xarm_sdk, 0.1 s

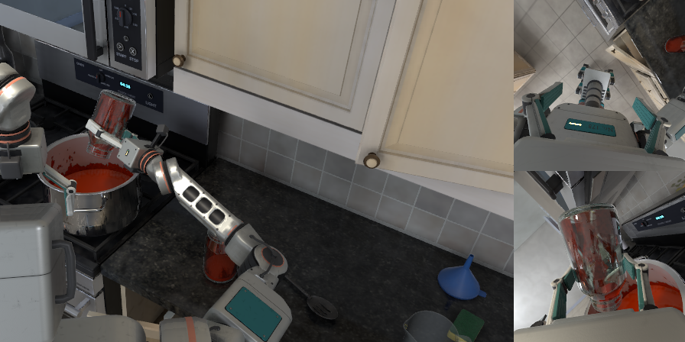R 820 -115 1247, 80 60 4, 53 -67 -51, 95. L 343 11 1368, 0 0 -100, 0 -100 0, 144. Camera -500 -203 2115, 77 -20 -60, -18 -98 10
right.set_servo_cartesian([820.2, -114.9, 1247.4, -85.4, -59.2, -57.1])
right.set_gripper_position(562)
left.set_servo_cartesian([342.9, 10.8, 1368.0, 180.0, 0.0, 0.0])
left.set_gripper_position(850)

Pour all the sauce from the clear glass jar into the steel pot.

right.set_servo_cartesian([835.4, -127.2, 1250.0, -88.6, -46.6, -55.0])
right.set_gripper_position(443)
left.set_servo_cartesian([342.5, 10.7, 1368.0, 180.0, 0.0, 0.0])
